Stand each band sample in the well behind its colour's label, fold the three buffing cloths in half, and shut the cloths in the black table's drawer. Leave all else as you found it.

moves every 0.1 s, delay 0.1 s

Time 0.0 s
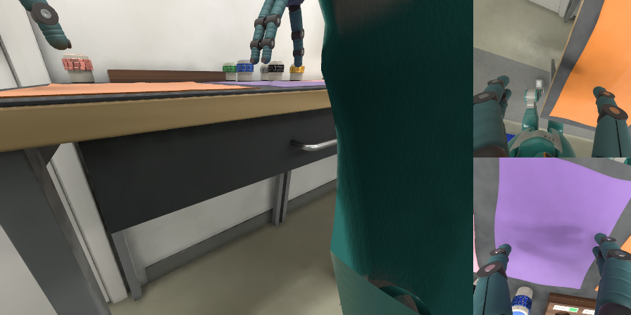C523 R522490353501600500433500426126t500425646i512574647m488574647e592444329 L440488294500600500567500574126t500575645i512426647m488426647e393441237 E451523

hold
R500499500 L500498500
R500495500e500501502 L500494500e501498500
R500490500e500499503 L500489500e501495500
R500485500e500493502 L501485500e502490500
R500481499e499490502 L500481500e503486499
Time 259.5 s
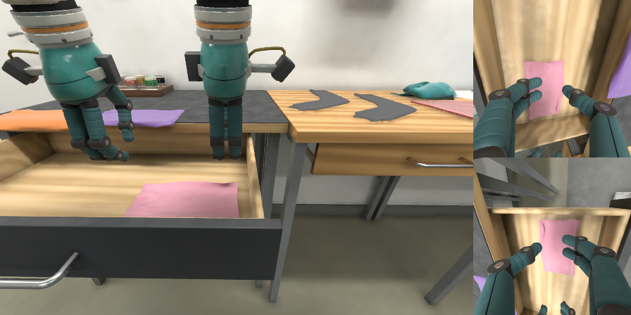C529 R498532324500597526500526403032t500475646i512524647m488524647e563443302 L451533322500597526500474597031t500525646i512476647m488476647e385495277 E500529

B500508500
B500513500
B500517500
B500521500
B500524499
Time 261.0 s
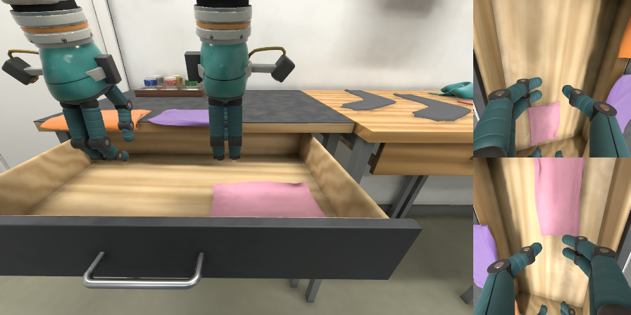C529 R500530325500597526500526403032t500475646i512524647m488524647e567440304 L454531323500597526500474597031t500525646i512476647m488476647e390492278 E500529

B500533499
B500530499
B500527500
B499524500
B499521500
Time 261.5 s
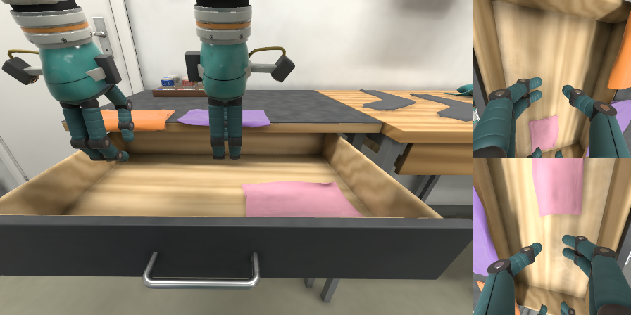C528 R495530324499597526501526403032t500475646i512524647m488524647e563440303 L449531322500597526499474597031t500525646i512476647m488476647e385492275 E500529

B500517500
B500513500
B500508500
hold
hold
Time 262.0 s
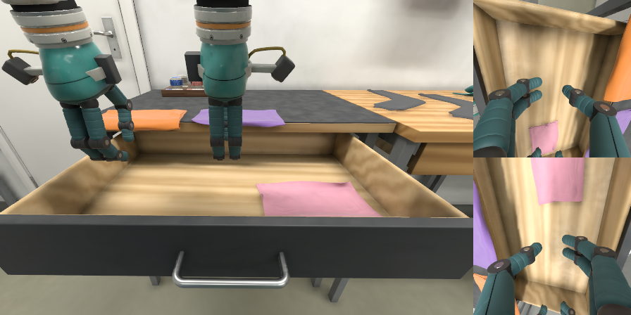C529 R496535323500597526500526403032t500475646i512524647m488524647e562446301 L450536321500597526500474597031t500525646i512476647m488476647e384497275 E500529

hold
hold
hold
hold
hold
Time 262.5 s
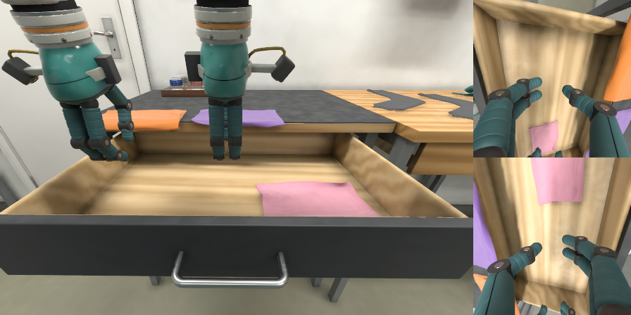C528 R497531323499597526501526403032t500475646i512524647m488524647e563441302 L451531321500597526499474597031t500525646i512476647m488476647e386493275 E500529

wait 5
R503500501502500500500t500499500i500501500m500501500 L503500501502500500500t500501500i500499500m500499500
R506500502504500500500t500498500i500502500m500502500 L506500502504500500500t500502500i500498500m500498500
R512500504506500500500t500498500 L512500504507500500500
R517501507510500500500i500502500 L517500507509500500500i500498500
R521501510513500500500 L520501510512500500500
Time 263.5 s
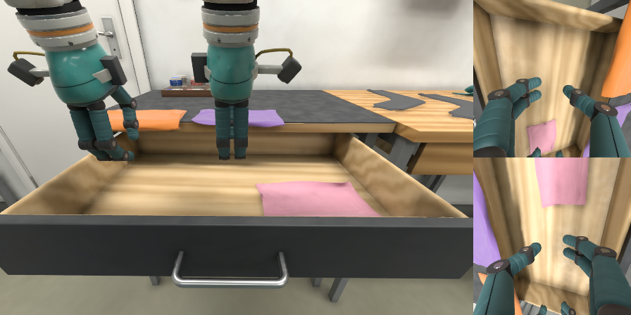C528 R500531325500595531501531405034t500474646i512525647m488525647e565440302 L454531322500595532499468595034t500526646i512475647m488475647e387494276 E500529

R522501512514500500500 L521502512514500500500
R522501513514500500500 L521502513515500500500
R521502514515500501500 L521501514515500500500
R519502515515500501500e511505499 L519501515515500500500e508505505
R517502515515500500500e507506500 L517502516515500500500e513511503
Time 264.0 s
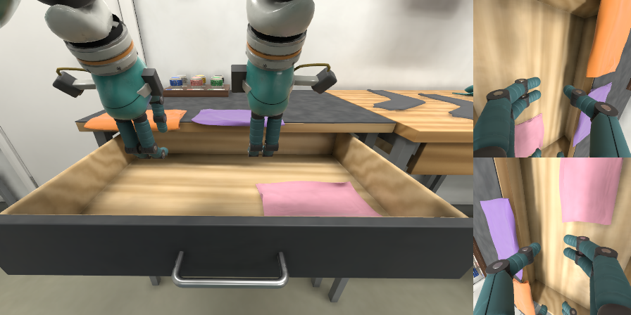C528 R512531332499584555501555416036t500473646i512526647m488526647e573441301 L465532330499584554499446584035t500527646i512474647m488475647e395499280 E500529

R515502517515500500500e507509501 L516503517515500500500e508510501
R515504519515500500500 L515504518515500499500e513513501
R514504521515500501500 L514503521515500500500
R513506521514500501500 L513506522514500500500
R510505521513500500500 L511504521514500500500
